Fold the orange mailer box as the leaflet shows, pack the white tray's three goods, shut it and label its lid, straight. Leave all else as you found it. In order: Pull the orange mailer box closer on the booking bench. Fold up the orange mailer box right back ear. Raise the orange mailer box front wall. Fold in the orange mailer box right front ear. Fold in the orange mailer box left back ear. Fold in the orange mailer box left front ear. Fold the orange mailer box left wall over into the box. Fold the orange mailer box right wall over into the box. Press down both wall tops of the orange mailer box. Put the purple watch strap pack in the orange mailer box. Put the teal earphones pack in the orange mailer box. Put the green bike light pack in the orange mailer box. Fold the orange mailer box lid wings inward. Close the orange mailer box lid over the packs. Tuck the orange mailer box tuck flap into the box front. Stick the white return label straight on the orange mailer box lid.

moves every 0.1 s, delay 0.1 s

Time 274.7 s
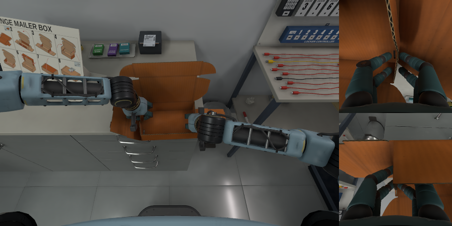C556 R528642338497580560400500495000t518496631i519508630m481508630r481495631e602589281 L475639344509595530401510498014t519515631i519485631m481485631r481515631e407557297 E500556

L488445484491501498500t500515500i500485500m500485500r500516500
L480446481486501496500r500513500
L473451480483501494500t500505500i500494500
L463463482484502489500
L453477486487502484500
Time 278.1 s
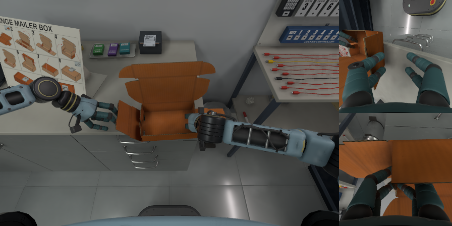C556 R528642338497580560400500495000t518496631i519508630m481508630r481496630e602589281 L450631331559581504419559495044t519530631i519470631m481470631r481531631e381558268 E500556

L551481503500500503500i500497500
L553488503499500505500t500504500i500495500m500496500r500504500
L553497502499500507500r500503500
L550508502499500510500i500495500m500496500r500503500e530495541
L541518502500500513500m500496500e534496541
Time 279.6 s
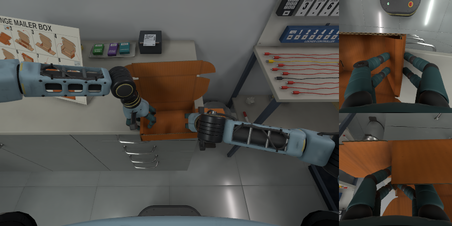C556 R528642338497580560400500495000t518495630i519507630m481508630r481496630e602588282 L479638333515599501401515493025t519523630i519481630m481481630r481522630e409552299 E500556

L498505499499500506500t500495499i500505499m500505499r500491498
L497503499t500495498i500506498m500507498r500491497
L496502499t500495499i500507498m500507498r500490498
L495501499500500500500t500494498i500509497m500509497r500490497
L494499499500500498500i500510497m500511497r500489497
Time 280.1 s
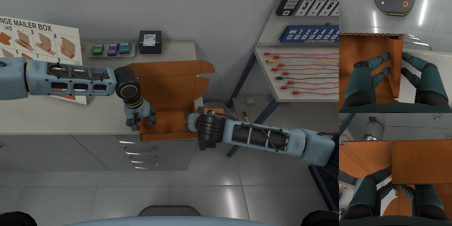C556 R528642338496580560400499495000t518495630i519507630m481508630r481496630e602588282 L478639333509600501401509493021t519519629i519482629m481482630r481519630e411552300 E500556

L493499499500500497500t500494498i500512496m500512496r500488496
Rt501522488i500466477m500465473 L493498499500500495500t500494498i500513495m500513495r500487495
L496497499500501495500t500493498m500512495r500487495
L496496499500501494500t500493498i500513495m500514495r500486495
L497496498500500494500t500493498i500515494m500516494r500485494
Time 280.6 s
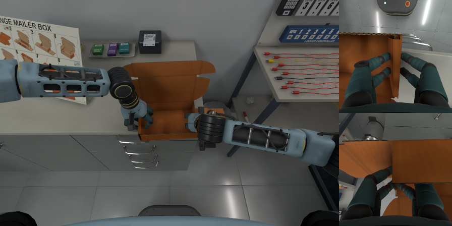C556 R528641338496580560400499495000t519495631i519508631m481508630r481496630e602588281 L476639332514599501401514494017t519517629i519484629m481483629r481516629e408552298 E500556

L497496499500500494500t500492498i500517493m500517493r500485494
L497497499500500495500t500492497i500519492m500519492r500484493
L497497499500500495500i500520491m500520491r500483493
L497497499500500495500t500491496i500521490m500522490r500482492
L497497499500500495500t500491496i500522489m500523489
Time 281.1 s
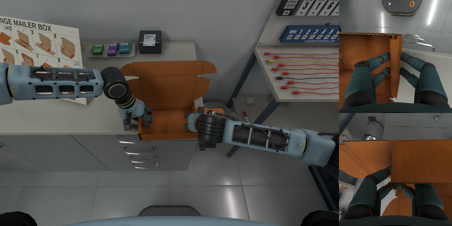C556 R528641338496580560400499495000t519495631i519508631m481508630r481496630e602588281 L476638332521598501402521493016t519515628i519483630m481483630r481515629e405553296 E500556

L497496499500500495500t500490496i500524488m500524488r500481491
L498496500500500495500t500490496i500524487m500525487r500480490
L498496500500500495500t500490496i500522488m500522488r500480490
L498497500500501495500t500490496r500480490
Lt500490495i500521488m500521488r500479489
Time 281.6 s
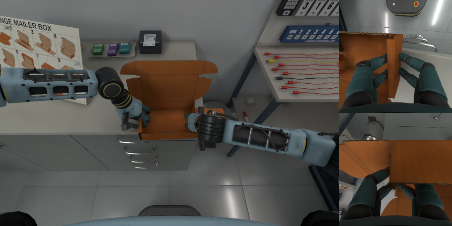C556 R528641338496580560400499495000t519495631i519507631m481508630r481495630e602588281 L476637332526596501404526493008t519513627i519488628m481488628r481512628e402553294 E500556

L498498499500500497500t500489495i500522487m500522488r500478489
Lt500489495i500524486m500523487r500478488
Lt500488495i500525485m500524486r500477487
Lm500525485
hold
Rt500522487r500535471 L499499500500501500500t500491496i500522487m500522488r500480490
L500502500500501506500t500495498i500516491m500516492r500487494e510493508
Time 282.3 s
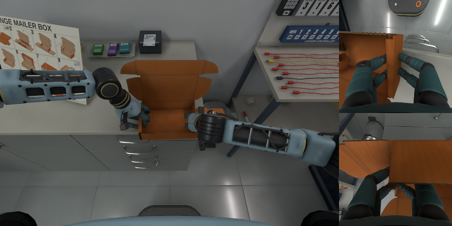C556 R528641338496580560400499495000t519495631i519507631m481508630r481495630e602588281 L476636332529596502404529493008t519512627i519488628m481488628r481512627e401554293 E500556

L501506500499501513500t500498500i500511494m500511495r500491497
L502508500499500518500t500500501i500508496m500508497r500494499
L502508500499500519500t500501501i500506497m500505498r500496499
L502507499499500518500t500501501i500503499m500502499r500496499
L502505499499500516500t500501500i500501500m500500499r500497499
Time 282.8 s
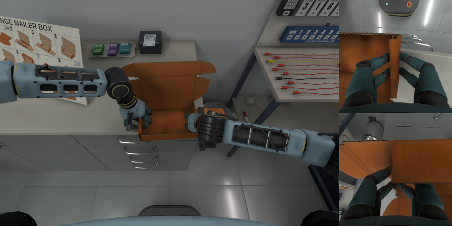C556 R528642338496580560400499495000t518495631i519508631m481508630r481496630e602589281 L476639332513599500401513493010t519515629i519489627m481489628r481514629e408552298 E500556

L502505499499500515500t500501500i500499500m500499500r500498499
L502505499499500514500r500499499
Lt500495499i500506499m500507499r500492498
L502502499500501506500t500495499i500506499m500507499r500492498
Lt500496500m500506499
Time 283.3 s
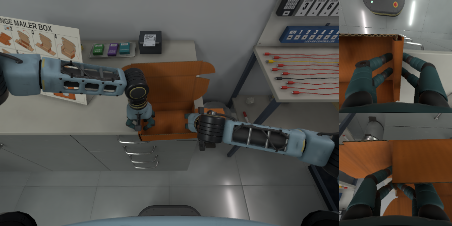C556 R528642338497580560400499495000t518495631i519508631m481508630r481496630e602589281 L476641332494600499400493493011t519515629i519488628m481488628r481514629e418551303 E500556

Li500504499r500493498
L500501500500500500500
hold
L500500500500500500500
hold
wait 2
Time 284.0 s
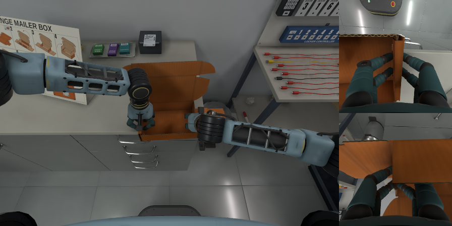C556 R528642338497580560400499495000t518495631i519508631m481508630r481496630e602589281 L476641332491600499401491494010t519515630i519488628m481488629r481515629e420551304 E500556

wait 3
Rm500465472
hold
Lt500499499i500502499m500502499r500497499
Lt500501500i500499500m500499500r500501500
Lt500502500i500497500m500498500r500502500
Lt500504500i500496500m500496500r500504500
Lt500509501i500490501m500489501r500509501
Li500490502m500489502r500509501
L500499499t500506501i500491502m500491502r500507501
Lt500503501i500494502m500494501
hold
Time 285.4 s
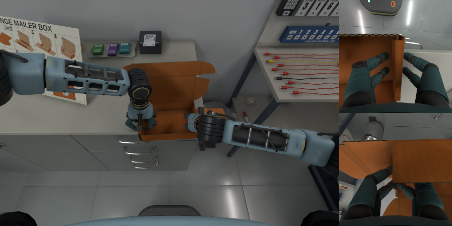C556 R528642338497580560400499495000t518495631i519508631m481508630r481496630e602589281 L476641332491600499401491494030t519524631i519478630m481478630r481524630e420551304 E500556

Lt500501500
hold
Rt500520488i500467478m500466473r500534472 Li500499500r500501500
Rt500510495i500483491m500482489r500518489
Rt500499500i500501500m500501500r500499500
Rt500498500i500503500m500502500r500498500
Rt500496500i500505500m500504500r500496500
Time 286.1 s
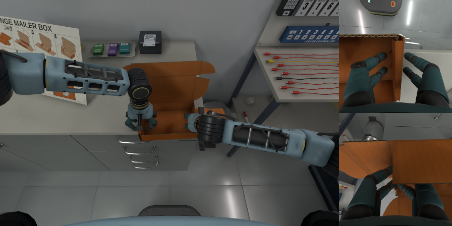C556 R528642338497580560400499495000t518494631i519508631m481509630r481495631e602589281 L476641332491600499401491494035t519526631i519474631m481474631r481526631e419551304 E500556

Rt500487500i500512501m500512500r500488500
Rt500474500i500527500m500525500r500475499
Rt501470499i500530500m500518500r500479500
Rt501474498i500529499m500510500
Rt501483498i500521498r500495500
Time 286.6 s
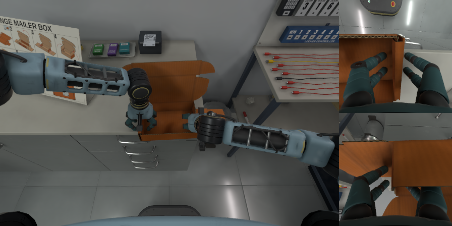C556 R528642338496579561400499495037t518473630i519526630m481528631r481475631e602589281 L476641332491600499401491494035t519526631i519474631m481474631r481526631e419551304 E500556

Rt500494500i500508500r500499500
Rt500511501i500484500m500488498r500512498
Rt500524499i500465495m500474493r500526492
Rt500532494i500453486m500463484r500537484
Rt500526493i500462486m500472487r500527487
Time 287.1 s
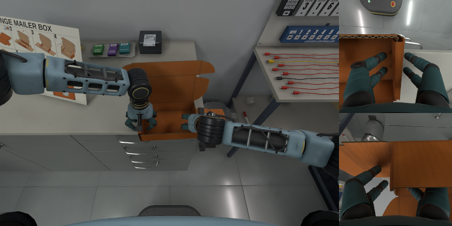C556 R528642338497579561400500495045t519468630i519530630m481521629r481480629e602589281 L476641332491600499401491494035t519526631i519474631m481474631r481526631e419551304 E500556

Rt500489503i500516505m500522506r500477506 L500489499
Rt500480506i500530510m500529507r500470507 L500471499
R500487495t500479505i500533508m500533506r500467506 L503457499500500499500
R501468489t500484503i500515503m500513502r500487502 L508452501
R503450484t500493501m500501500r500499500 L520461504500500498500
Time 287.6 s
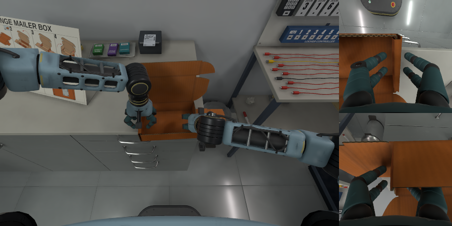C556 R528642338497579561400500495040t518471631i519527631m481530631r481469631e602589281 L476634332491600499401491494035t519526631i519474631m481474631r481526631e418548303 E500556

R506443479t500502500i500499500m500495500r500505500 L534476508500500496500e521493507
R517457474497500499500t500505500 L545493510500500494500e532502511
R533481471494499499500 L549505511500500493500
R546504468491499499500t500503500 L543519509501500494500
R554518467490499499500i500499500 L532533506
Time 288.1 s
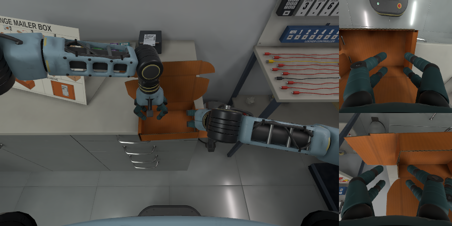C556 R532625330497580559400500495048t518468632i519532631m481531631r481469631e609583279 L489625335497600499400496494035t519526631i519474631m481474631r481526631e425545305 E500556

R554529469494499499500t500501499 L520541502
R551538473502500500500 L510543500
R547547477510500500500 L504538499
R544553480515500501500 L501529499
R539557482517499501500 L500522499e507509500
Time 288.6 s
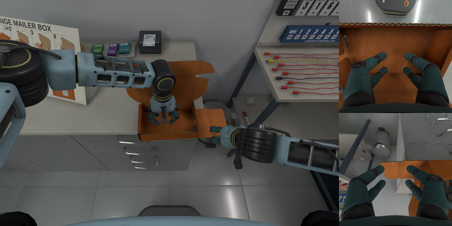C556 R552637319496582557400500494045t518470631i519531631m481531631r481469631e623573260 L497639337500600499400500494035t519526631i519474631m481474631r481526631e433554307 E500556

R535560485516499501500 L499518499e506507500
R525550487512499500500 L499513499
R514533491507499500500
hold
R501506499 Li500498501m500499501r500500501
